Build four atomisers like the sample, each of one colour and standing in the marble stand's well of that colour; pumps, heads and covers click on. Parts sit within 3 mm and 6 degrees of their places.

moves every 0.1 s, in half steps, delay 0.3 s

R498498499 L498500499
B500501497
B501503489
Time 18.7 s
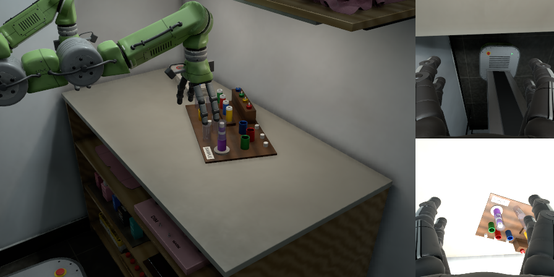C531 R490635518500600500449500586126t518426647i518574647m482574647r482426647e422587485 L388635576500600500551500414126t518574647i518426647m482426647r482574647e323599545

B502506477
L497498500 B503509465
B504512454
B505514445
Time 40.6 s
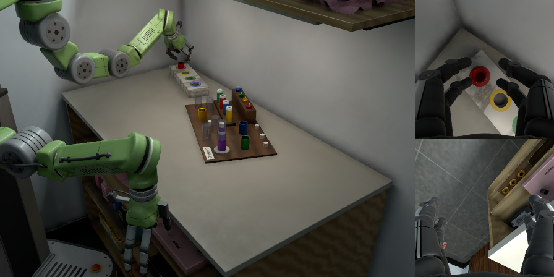C531 R463679429500600500528500596126t518426647i518574647m482574647r482426647e392631455 L469662710523579556592500462040t518528647i518472646m482472647r482528647e410638616

L524492389500504500500
L524494389500504500500
L523494386499504502500
L523494386497504500500
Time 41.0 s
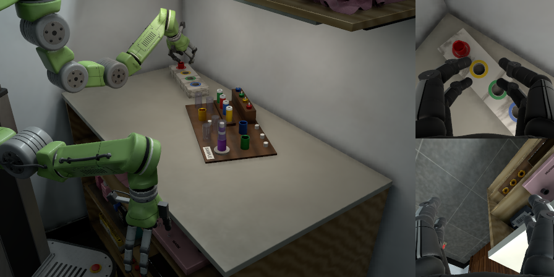C531 R463679429500600500528500596126t518426647i518574647m482574647r482426647e392631455 L474658688525580555591500459040t518528647i518472646m482472647r482528647e410643604

L525496387497504500500
L524498389500504500500
L524500389500504500500
L522500388499504502500
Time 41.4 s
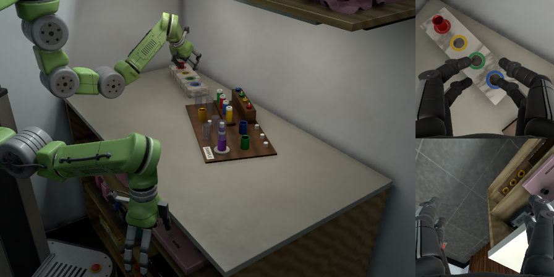C531 R463679429500600500528500596126t518426647i518574647m482574647r482426647e392631455 L479657665526580555590500457040t518528647i518472646m482472647r482528647e408647593

L522502388499504502500
L524502389498504499500
L524504389498506499500
L523506390
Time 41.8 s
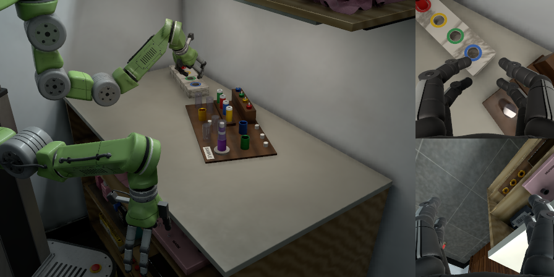C531 R463679429500600500528500596126t518426647i518574647m482574647r482426647e392631455 L484657643527580554589500454040t518528647i518472646m482472647r482528647e407648583

L523510390499504502500
L524514396499504502500
L518520417
L511522444498502499500
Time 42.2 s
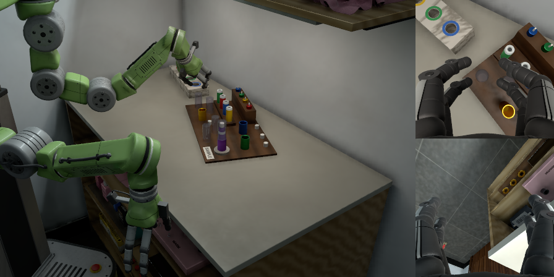C531 R463679429500600500528500596126t518426647i518574647m482574647r482426647e392631455 L489658620529580553587500452040t518528647i518472646m482472647r482528647e407649574

L503516472
hold
hold
hold
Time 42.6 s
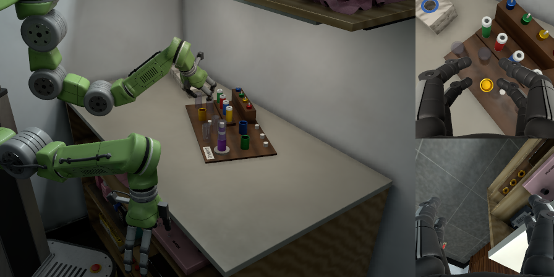C531 R463679428500600500528500596126t518426647i518574647m482574647r482426647e392631455 L493662602530580552587500450040t518528647i518472646m482472647r482528647e407650568

hold
L498498499
L498504499
L497512500
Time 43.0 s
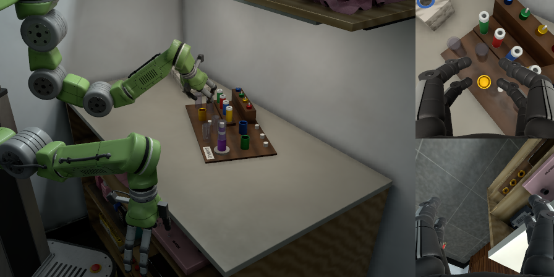C531 R463679428500600500528500596126t518426647i518574647m482574647r482426647e392631455 L493663601530580552586500450040t518528647i518472646m482472647r482528647e407650568

L499532502
L499554502
L497556500
L497540500500502500500
L498518499
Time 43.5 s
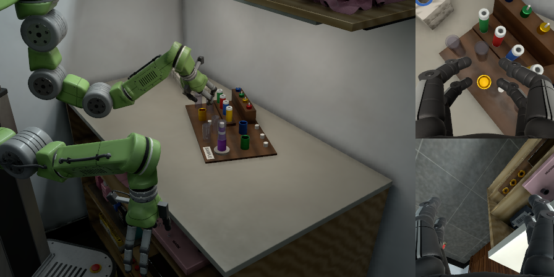C531 R463679428500600500528500596126t518426647i518574647m482574647r482426647e392631455 L493666601530580552586500450040t518528647i518472646m482472647r482528647e406652568

hold
hold
hold
Lt500495500i500505500m500505500r500495500
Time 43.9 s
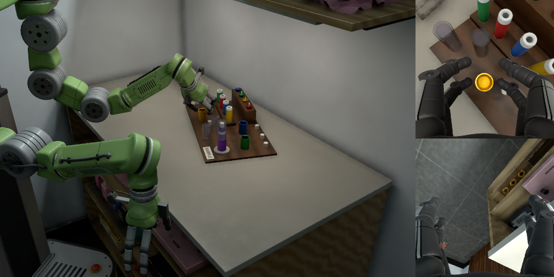C531 R463679429500600500528500596126t518426647i518574647m482574647r482426647e392631455 L493675602530580552586500449040t518528647i518472646m482472647r482528647e404655568

hold
Lt500495500m500505500r500495500
Lt500495500i500505500m500505500r500495500
Lt500495500i500505500m500505500r500495500
Lt500498499i500502499m500503499r500497499
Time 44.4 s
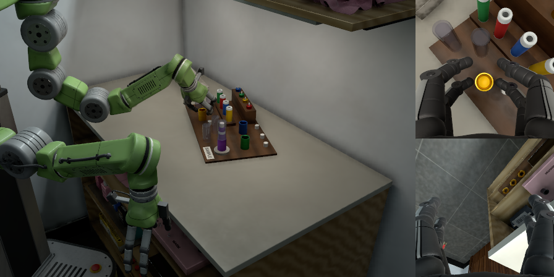C531 R463679428500600500528500596126t518426647i518574647m482574647r482426647e392631455 L493675601531580552586500449033t518524647i518475646m482475647r482525647e403655568

Lt500496499i500506498m500507498r500493498
Lt500493497i500511496m500513495r500487495
L497486500t500491497i500514495m500516494r500484494
L497464500
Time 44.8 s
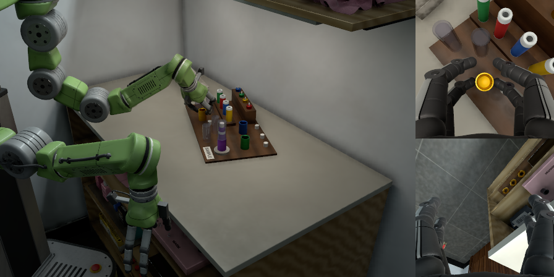C531 R463679428500600500528500596126t518426647i518574647m482574647r482426647e392631455 L493675601531580552586500449022t518519646i518480646m482479647r482521647e403655568

L498436506i500505498
L495416514t500508503i500489505m500502501r500499501
L489418539r500498501
L480444575t500507503
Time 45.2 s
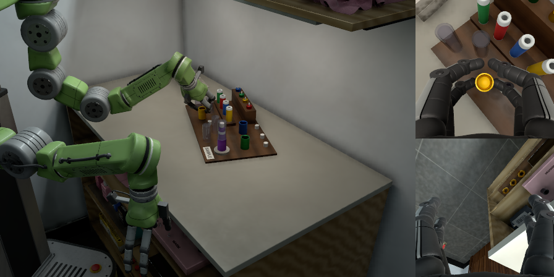C531 R463679429500600500528500596126t518426647i518574647m482574647r482426647e392631455 L493672602531580552586500449002t518511643i518493641m482480646r482520646e404654568

L476470601r500496500
L473482612m500504500
L473488612m500505499r500495499
L473492612
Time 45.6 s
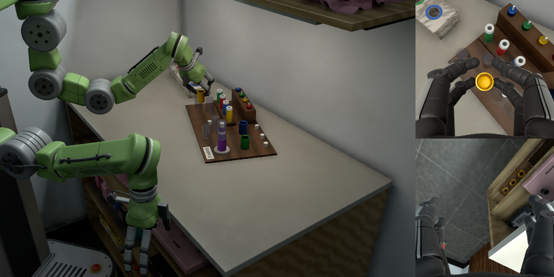C531 R463679428500600500528500596126t518426647i518574647m482574647r482426647e392631455 L492657609531580551586500449019t518518646i518483646m482479647r482521647e407648571

L472496610m500506498
L472496610r500494498
L472498610m500506498
L472498610m500506498
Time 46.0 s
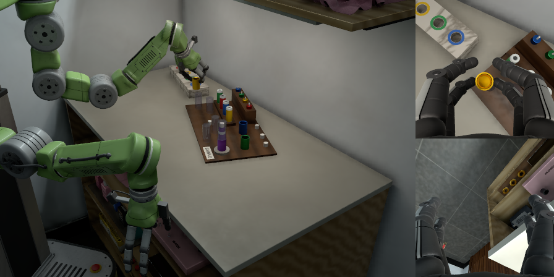C531 R463679429500600500528500596126t518426647i518574647m482574647r482426647e392631455 L487655632531580551586500449020t518519647i518482646m482479648r482521648e407648579

L472502610m500507498r500493498
L473502609m500507497
L473506609r500493497
L473506609m500508497r500492497
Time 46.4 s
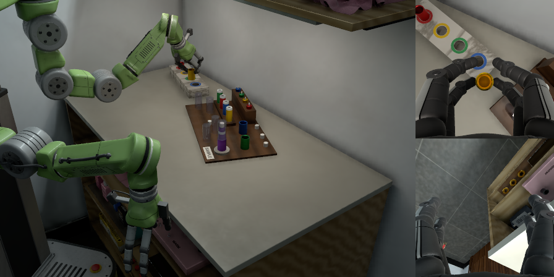C531 R463679429500600500528500596126t518426647i518574647m482574647r482426647e392631455 L481655658530580551586500449020t518519647i518482646m482480647r482520647e408646592

L473512609
L474516607
L478526588r500491497
L486536554m500509497
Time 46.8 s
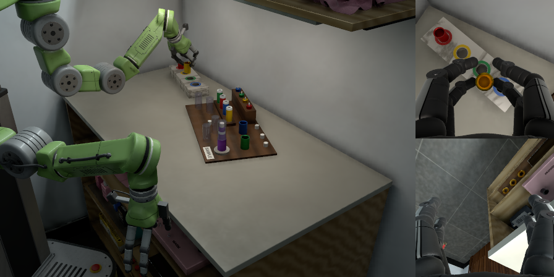C531 R463679429500600500528500596126t518426647i518574647m482574647r482426647e392631455 L476656678530580551586500449020t518519647i518482646m482480647r482520647e408644600

L492532521
L498516503m500510497r500491497
L500502497
Lr500490497
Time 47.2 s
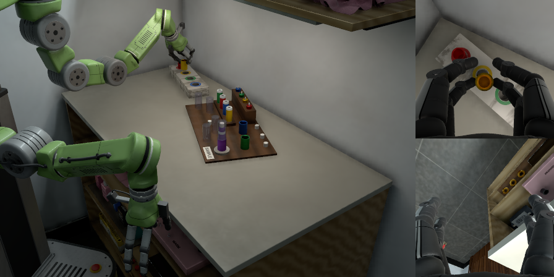C531 R463679429500600500528500596126t518426647i518574647m482574647r482426647e392631455 L472662696530581551586500449020t518519647i518482646m482480647r482520647e408642610

hold
Lm500511497
L500498503r500489497
L505498511
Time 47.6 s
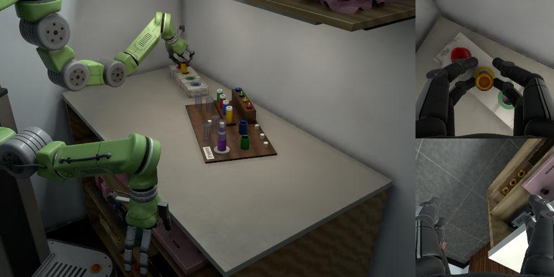C531 R463679429500600500528500596126t518426647i518574647m482574647r482426647e392631455 L472664697531580552586500449020t518519647i518482646m482480647r482520647e407643609

L505500514m500512497
L503502510
L500508503m500512496r500488496
L498512499m500512496
L498518499
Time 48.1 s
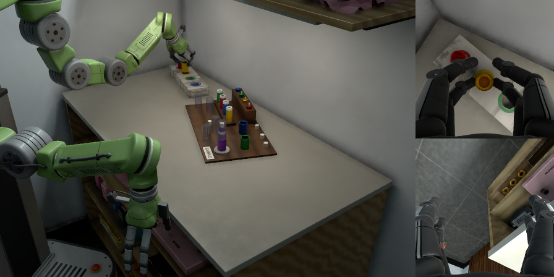C531 R463679429500600500528500596126t518426647i518574647m482574647r482426647e392631455 L473664699531580551586500449020t518519647i518482646m482480647r482520647e408642611

L498520499m500513496r500487496
L498518499m500513495
L497516498
L497510498
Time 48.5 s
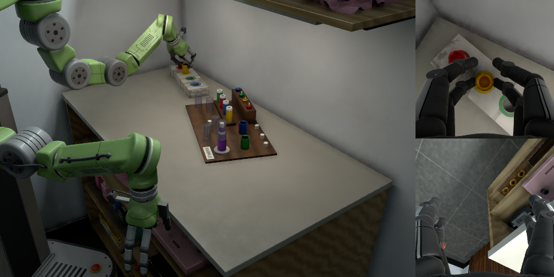C531 R463679429500600500528500596126t518426647i518574647m482574647r482426647e392631455 L473667700530580551586500449020t518519647i518482646m482480647r482520647e408643611

L497504498m500513495r500486495
hold
hold
Lt500506500i500494500m500508496r500492496
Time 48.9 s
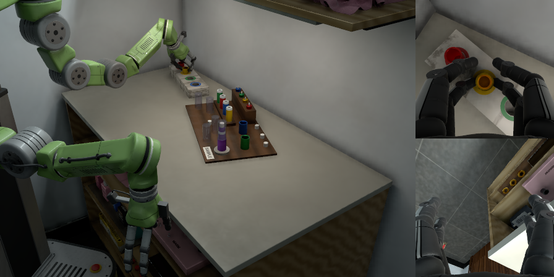C531 R463679429500600500528500596126t518426647i518574647m482574647r482426647e392631455 L473671700531580551586500449020t518519647i518482646m482481647r482520647e408644610

Lt500509500i500490500m500503496r500497496
Lt500508500m500501497r500498497
Lm500500498r500499498
Lm500499499r500500499
Lm500498500r500502500
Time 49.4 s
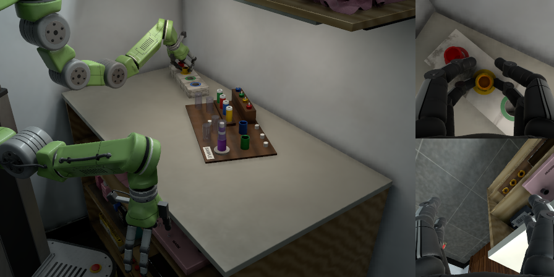C531 R463679429500600500528500596126t518426647i518574647m482574647r482426647e392631455 L473671699531580551586500449030t518524647i518478646m482480646r482520646e408644610

Lm500497501r500503501
Lm500496502r500504502
Lm500496502r500505502
Lm500496501
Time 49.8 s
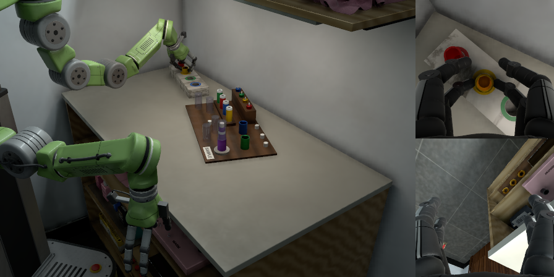C531 R463679429500600500528500596126t518426647i518574647m482574647r482426647e392631455 L473672699531580551586500449039t518528647i518472646m482478644r482522644e408644610

Lm500498501r500503501
L498486499
L498462499r500501500
L506448477500502500500
L521452441499506502500
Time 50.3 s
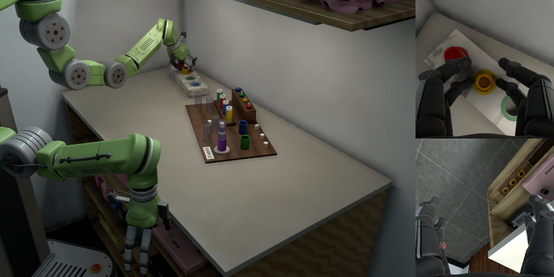C531 R463679429500600500528500596126t518426647i518574647m482574647r482426647e392631455 L473671699531580551586500449039t518528647i518472646m482473646r482527646e408644610

L533466407496508502500
L538474394496508502500
L540482391496508502500
L540488391496508502500
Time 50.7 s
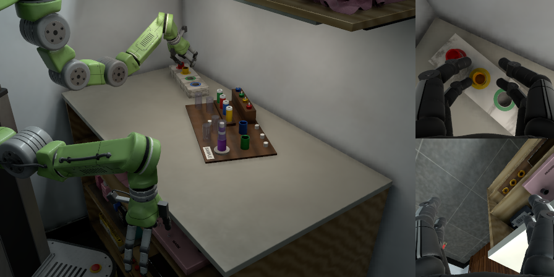C531 R463679429500600500528500596126t518426647i518574647m482574647r482426647e392631455 L475664694531580551585500448039t518528647i518472646m482472647r482528647e409642609

L540490391496510502500
L540492391495510504500
L541492389495510504500
L541492389495508504500
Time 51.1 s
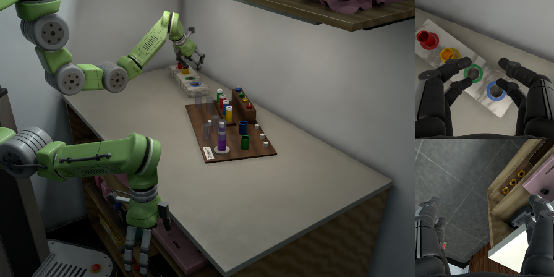C531 R463679429500600500528500596126t518426647i518574647m482574647r482426647e392631455 L484660673533582547582500443039t518528647i518472646m482472647r482528647e411644599

L540494391496508502500
L540494391496508502500
L540496391496510502500
L540496391495510504500
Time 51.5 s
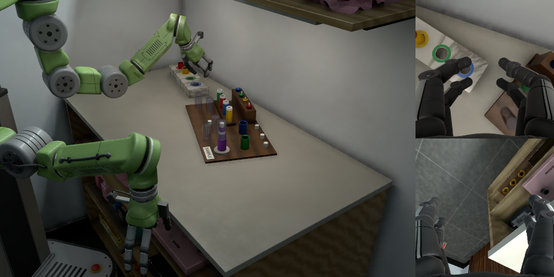C531 R463679429500600500528500596126t518426647i518574647m482574647r482426647e392631455 L493658647534584542578500437039t518528647i518472646m482472647r482528647e414644588

L540496391495510504500
L540496391496508502500
L539498392496508502500
L539500392496510502500
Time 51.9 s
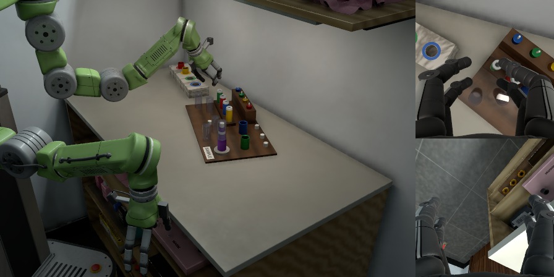C531 R463679429500600500528500596126t518426647i518574647m482574647r482426647e392631455 L501658628535585539574500433039t518528647i518472646m482472647r482528647e416643582

L542498392496510502500
L540500391498510503500
L539500392498508503500
L539502392496510502500
